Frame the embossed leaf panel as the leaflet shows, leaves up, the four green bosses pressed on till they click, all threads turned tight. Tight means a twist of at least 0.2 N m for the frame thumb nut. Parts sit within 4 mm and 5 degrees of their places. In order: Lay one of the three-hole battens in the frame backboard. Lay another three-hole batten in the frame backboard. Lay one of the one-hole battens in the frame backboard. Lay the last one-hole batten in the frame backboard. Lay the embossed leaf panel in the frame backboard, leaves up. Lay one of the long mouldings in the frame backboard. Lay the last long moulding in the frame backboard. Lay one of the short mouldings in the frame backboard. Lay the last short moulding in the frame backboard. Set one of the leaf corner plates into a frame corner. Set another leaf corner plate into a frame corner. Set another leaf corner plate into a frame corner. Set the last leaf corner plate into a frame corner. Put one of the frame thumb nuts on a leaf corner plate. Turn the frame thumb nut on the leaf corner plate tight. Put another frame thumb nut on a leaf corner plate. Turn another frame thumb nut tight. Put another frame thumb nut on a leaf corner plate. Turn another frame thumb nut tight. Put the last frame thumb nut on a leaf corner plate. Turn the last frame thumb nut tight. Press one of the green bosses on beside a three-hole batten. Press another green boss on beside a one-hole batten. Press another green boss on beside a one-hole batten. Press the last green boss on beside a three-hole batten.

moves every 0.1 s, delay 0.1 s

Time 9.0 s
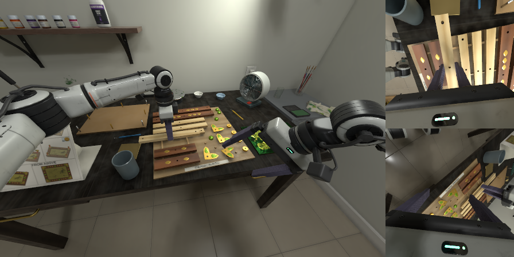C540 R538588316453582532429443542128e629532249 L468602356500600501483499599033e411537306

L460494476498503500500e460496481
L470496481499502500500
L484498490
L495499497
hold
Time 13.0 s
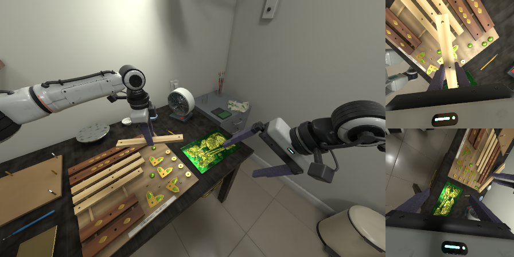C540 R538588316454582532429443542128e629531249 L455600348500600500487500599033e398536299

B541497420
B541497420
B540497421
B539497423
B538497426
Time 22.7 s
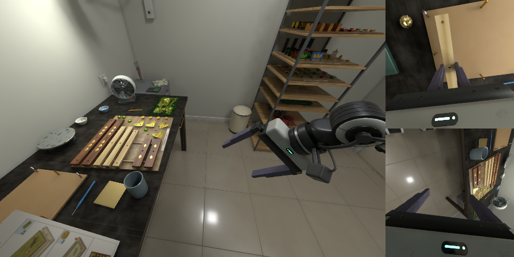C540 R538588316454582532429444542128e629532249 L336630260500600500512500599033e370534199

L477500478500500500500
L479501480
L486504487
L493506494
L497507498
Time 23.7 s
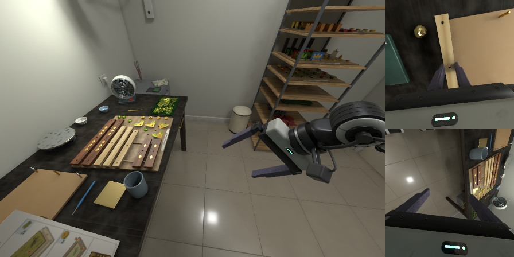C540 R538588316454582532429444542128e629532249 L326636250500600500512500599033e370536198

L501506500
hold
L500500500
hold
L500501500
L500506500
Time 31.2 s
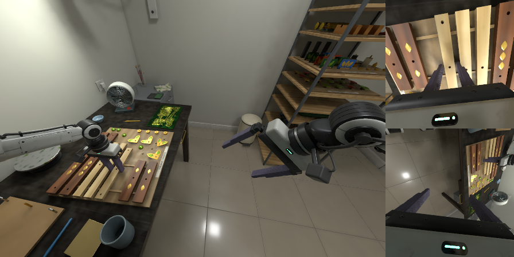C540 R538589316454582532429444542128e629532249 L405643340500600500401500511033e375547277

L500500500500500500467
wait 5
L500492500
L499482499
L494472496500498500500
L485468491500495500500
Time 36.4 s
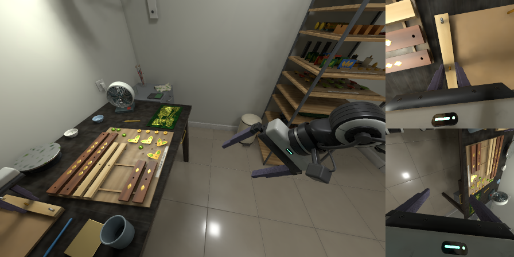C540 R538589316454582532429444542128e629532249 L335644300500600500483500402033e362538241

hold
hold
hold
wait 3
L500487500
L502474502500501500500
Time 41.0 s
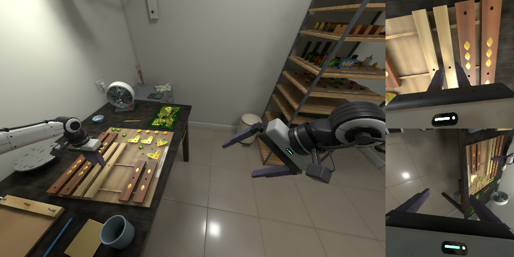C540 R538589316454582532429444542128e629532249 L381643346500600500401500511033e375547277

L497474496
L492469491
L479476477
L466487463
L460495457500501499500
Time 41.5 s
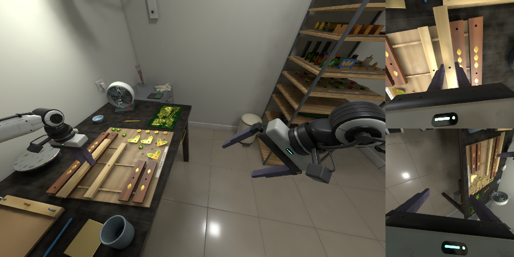C540 R538589316453582532429443542128e629532249 L372630336499600500401499511033e367541264

L460499456
L460501456499501500500
L459501456499501500500
L459500455500501500500
Re501500500 L459500455500501500500e497496464
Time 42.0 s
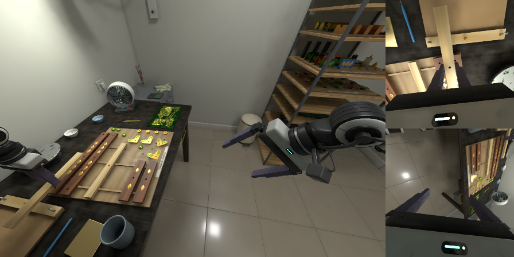C540 R538589316453582532429444542128e629532249 L349630311500600500401500513033e362537241

L459500456
L459500456499501500500
L459501455499502501500
L459501456
L460500457
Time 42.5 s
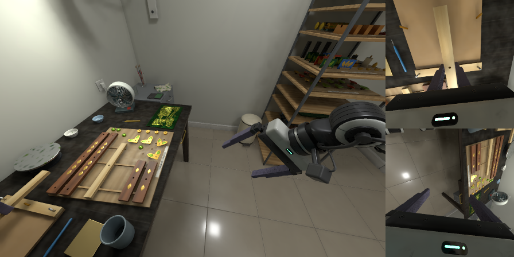C540 R538589316454582532429443542128e629532249 L328630289500600500401500516033e362536229

L463500459500501500500e501502486
L469500466e502504489
L477500475
L487500486
hold
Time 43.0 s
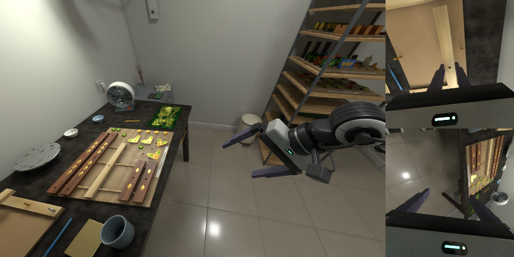C540 R538589316454582532429444542128e629532249 L311630271500600500401500517033e362536222

hold
hold
hold
L488500493
L475500486
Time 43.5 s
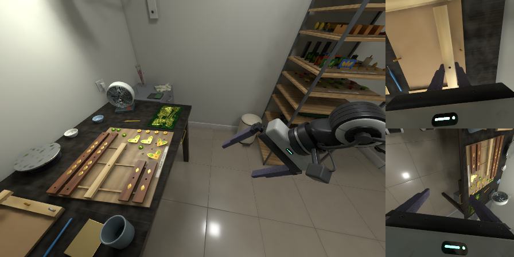C540 R538589316454582532429444542128e629532249 L310630270500600500401500517033e362536222

L471503483
L473506484
L482508490500501501500
L493509497
L499509500
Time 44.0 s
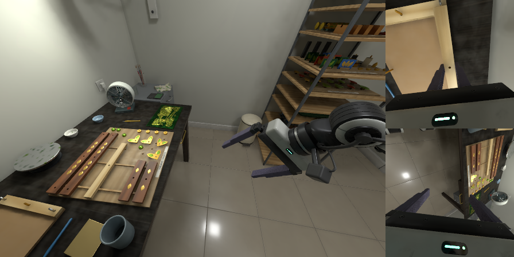C540 R538589316454582532429444542128e629532249 L298634263500600500402500518033e362541231

L500508500
L500507500
L500507500
L500508500501500500500
L500509500502500500500
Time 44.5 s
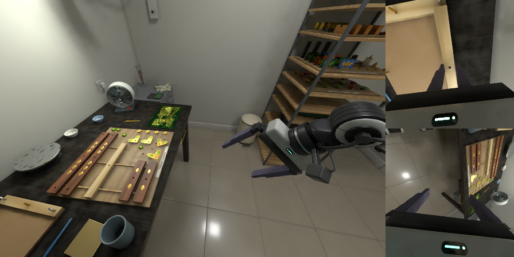C540 R538589316454582532429444542128e629532249 L298638263500600501402500518033e362542234

L500508501
L500505501
L500502499
hold
L499501499499500500500e499495512
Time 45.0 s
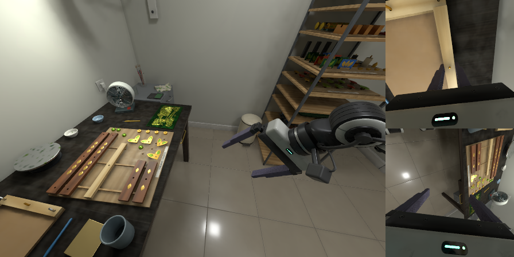C540 R538589316454582532429444542128e629532249 L298641263500600502402500518033e362543235

L500505500498500500500e501493524
L500505500e501497518
hold
L500500500
hold
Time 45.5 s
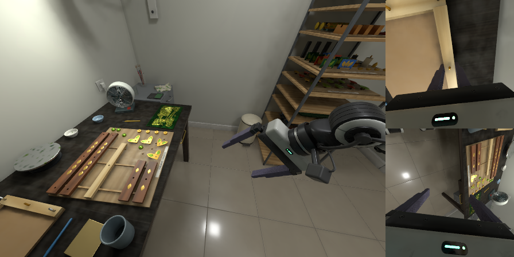C540 R538589316454582532429444542128e629532249 L298642263500600500402500518033e362541241

hold
L500503500
L500507500500500500510
L500506500500500500508
hold
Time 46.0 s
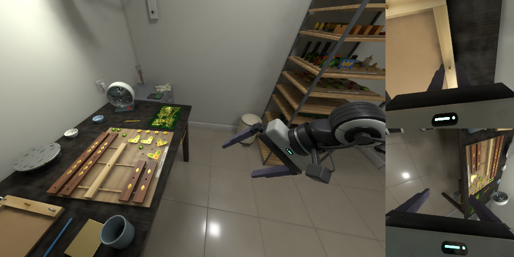C540 R538589316454582532429444542128e629532249 L298644263500600500402500518033e362542244

hold
hold
hold
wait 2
L501490500
L501480500
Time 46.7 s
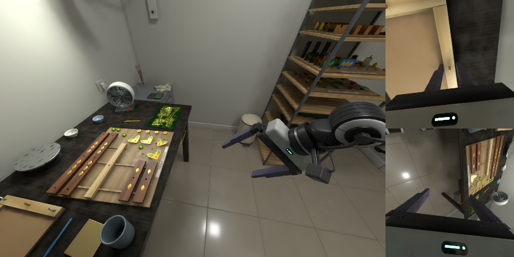C540 R538589316454582532429444542128e629532249 L298644263500600500402500518041e362541242

L504476503500500500505
L513476510
L518474517
L528481526500499500500
L540493535
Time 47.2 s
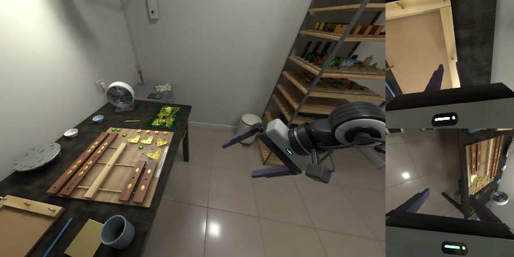C540 R538589316454582532429444542128e629532249 L304630268499600500401499517046e362533228

L546499540
L547501541500499499500
L547501541
L548501541500499499500
L548501540
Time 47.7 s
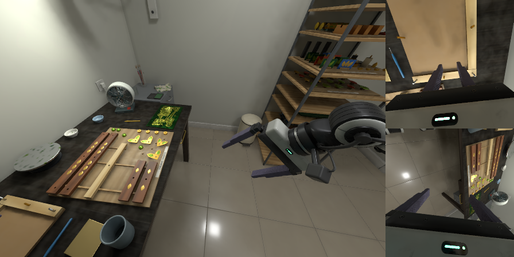C540 R538589316454583532429444542128e629532249 L330630291499600500401499516046e362531231

L547501540500498499500
L547501540
L547501540501499500500
L547500541501499500500
L547500541
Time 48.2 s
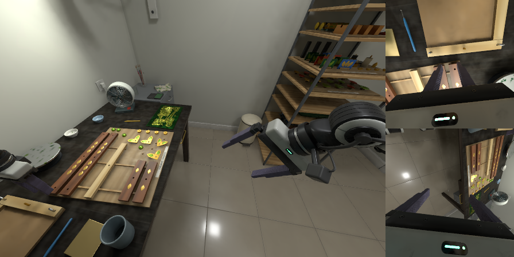C540 R538589316454583532429444542128e629532249 L354630311499600500401499513046e362535241

L547501540500499499500
L547501540
L545500540500499500500
L544500539
L539501533e517509535
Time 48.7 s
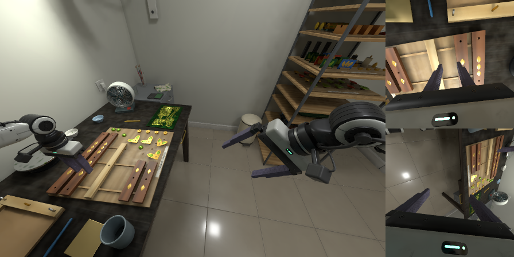C540 R538589316454583532429444542128e629532249 L382630335500600500401500511046e369546266

L530501526
L518500516501499500500
hold
hold
hold
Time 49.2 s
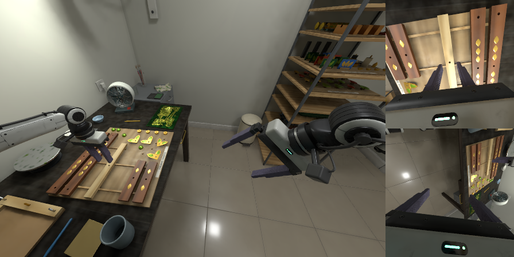C540 R538589316454582532429444542128e629532249 L393631345500600500401500510046e373548274

L500500500
L500503500
L500513500
L500521500
L500521500500501500500
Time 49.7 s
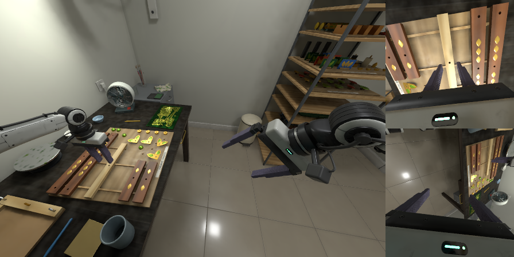C540 R538589316454582532429444542128e629532249 L393634345500600500401500510046e374550275

L500518500
L500516500
L500513500
hold
hold
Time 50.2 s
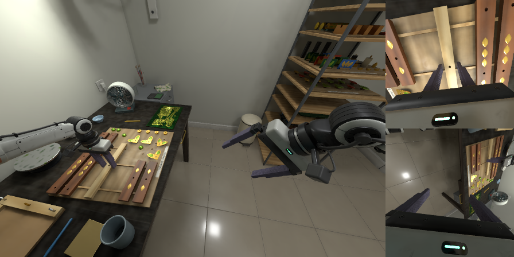C540 R538589316454582532429444542128e629532249 L393643345500600500401500511046e375552276

L500500500500500500460
L500500501500500500460
L500500500500500500460
hold
L500500500500500500490
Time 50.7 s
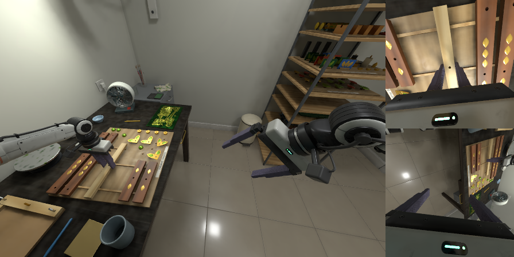C540 R538589316454582532429444542128e629532249 L393643345500600500401500511033e375552276

L500500500500500500490
L500500500500500500490
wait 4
L500492500
L500483500
L497474496
L492469490500502500500
L478476476500508500500
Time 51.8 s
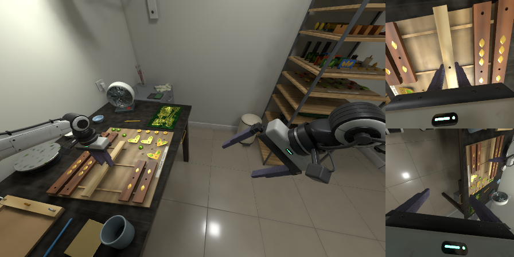C540 R538589316454582532429444542128e629532249 L392635343499600500401499512033e372548272

L466488462499515500500
L461497456499519499500
L461500455499521499500
L461501455500522500500
L460501456500522500500
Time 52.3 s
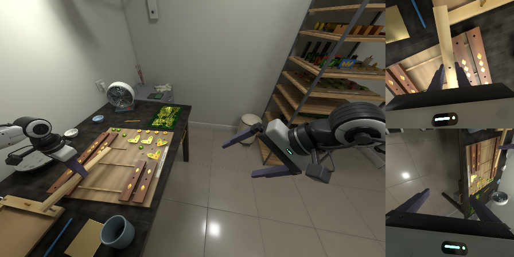C540 R538589316453582532429443542128e629532249 L373630322500600500410500543033e363539248

L461501457499520500500e495483463
L463501459499517500500e498486466
L470500466500512500500e500488471
L477500474500506501500e501491479
L488500486499503501500
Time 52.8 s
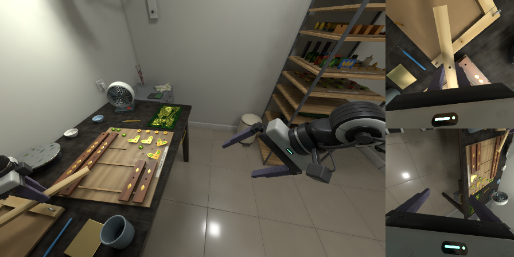C540 R538588316454582532429444542128e629532249 L355630302501600501426500568033e362531234

hold
hold
L500500500
hold
hold
B502500499
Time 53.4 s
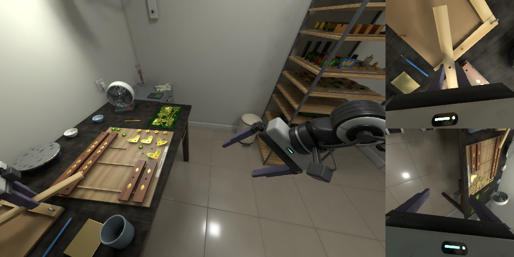C540 R538588316454582532429444542128e629531249 L352630298500600500428500570033e362530231

B508500497
B517500495
L500500501500500500500 B527500492
B536500489
B543499487
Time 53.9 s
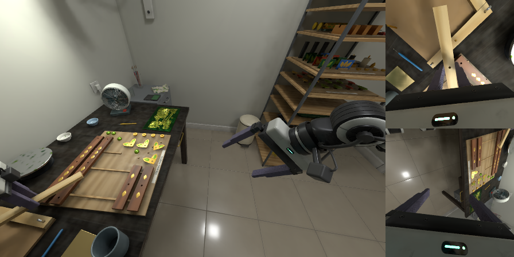C540 R538588316454582532429443542128e629532248 L352630298500600500428500570033e362530229

B549499485
B555499483
B560499481
B564499480
L501500501 B566499479
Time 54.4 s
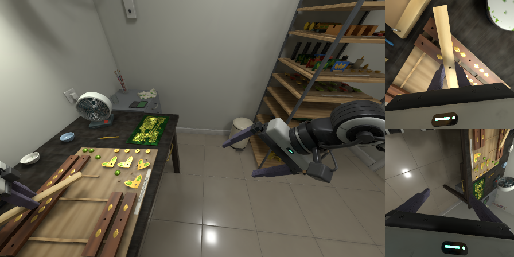C540 R538588316454582532429444542128e629531247 L352630298500600500428500570033e361530226

B567499479
B567499479
B565498480
B562498481
B558499482
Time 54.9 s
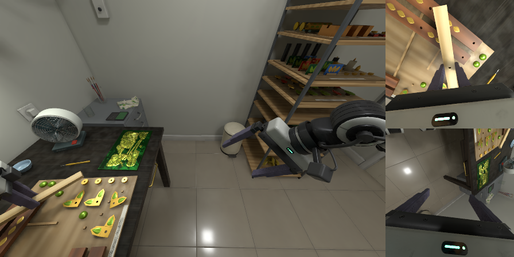C540 R538588316454582532429444542128e629531249 L352630298500600500428500570033e362530231

B554500483
L499500499 B548500485
B540499487
B532499490
B524500492
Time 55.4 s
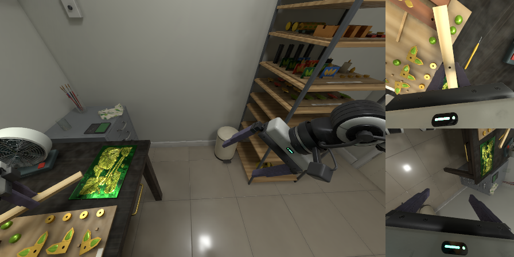C540 R538588316453582532429444542128e629531249 L352630298500600500428500570033e362530231

B515500495
B506500498
hold
hold
hold
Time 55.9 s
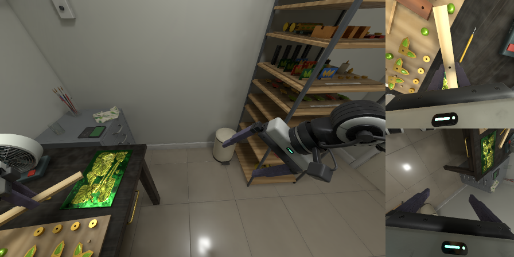C540 R538588316454582532429444542128e629532249 L352630298500600500428500570033e362530231

hold
hold
hold
B500500502
B501500509
B503500520
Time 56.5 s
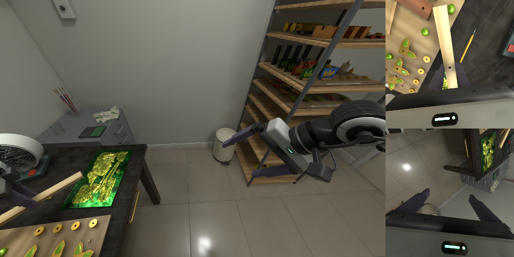C540 R538588316454582532429443542128e629531249 L352630298500600500428500570033e362530231

L499500499 B505500531
B507500541
R499500500 B509500550
B510501558
R499500501 L500500499 B510501564
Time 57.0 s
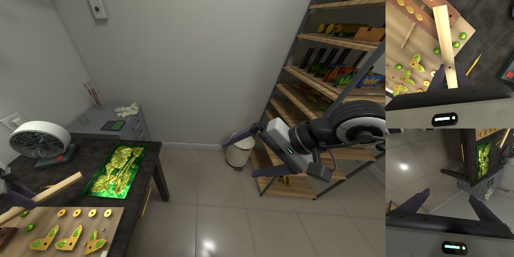C540 R537588316453582532429443542128e629531249 L351630298500600500428500570033e362530231

B511501570
B512501574
B512501576
L499500500 B512501576
B512501575
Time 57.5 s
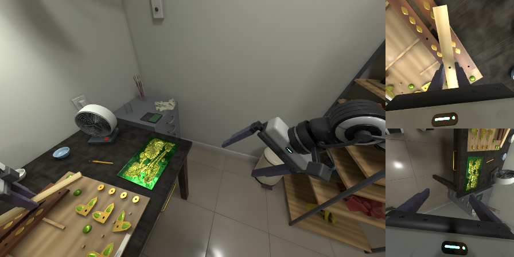C540 R537588316454583532429444542128e629531250 L351630298500600500428500570033e362530231

L500500500 B512500573
B511500569
B510501563
B509501555
L500500500 B508500547
